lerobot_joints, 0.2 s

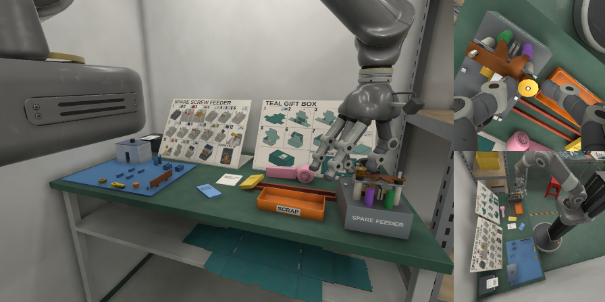R joints 14 52 -41 97 29 56 145, 480 -392 953, 0 0 -100, -59 81 0, 27, tips 0 -27 176, 30 99 175, 0 24 178, -30 97 176. Torso joints 871. Base. Camera -98 -325 1130, 87 40 -27, 42 -91 -1
{"j1.pos": 13.5, "j2.pos": 51.9, "j3.pos": -40.6, "j4.pos": 97.2, "j5.pos": 28.6, "j6.pos": 55.9, "j7.pos": 145.5, "grip.pos": 18, "thumb_x.pos": 0.0, "thumb_y.pos": -26.6, "thumb_z.pos": 176.0, "index_x.pos": 30.3, "index_y.pos": 99.5, "index_z.pos": 174.8, "middle_x.pos": 0.0, "middle_y.pos": 23.9, "middle_z.pos": 177.7, "ring_x.pos": -30.3, "ring_y.pos": 97.0, "ring_z.pos": 175.9, "t1.pos": 870.7, "forward.pos": 0.0, "left.pos": 0.0, "turn_left.pos": 0.0}

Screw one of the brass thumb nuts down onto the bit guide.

{"j1.pos": 18.0, "j2.pos": 49.2, "j3.pos": -33.9, "j4.pos": 97.3, "j5.pos": 22.6, "j6.pos": 52.5, "j7.pos": 123.0, "grip.pos": 19, "thumb_x.pos": 0.0, "thumb_y.pos": -27.5, "thumb_z.pos": 176.1, "index_x.pos": 30.3, "index_y.pos": 108.5, "index_z.pos": 168.8, "middle_x.pos": 0.0, "middle_y.pos": 24.2, "middle_z.pos": 177.9, "ring_x.pos": -30.3, "ring_y.pos": 107.0, "ring_z.pos": 169.9, "t1.pos": 870.7, "forward.pos": 0.0, "left.pos": -0.1, "turn_left.pos": 0.0}
